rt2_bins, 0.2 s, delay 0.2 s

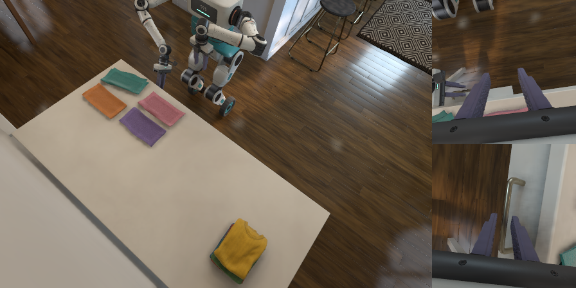R 563 -16 722, 56 25 -79, 82 -2 58, 27. L 423 211 1001, 0 0 -100, 3 100 0, 53. Base. Camera 1310 903 2128, -42 -23 -88, -62 78 9

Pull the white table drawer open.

0 130 129 125 128 128 128 202 128 128 128 128 128 128 150 128 128 128
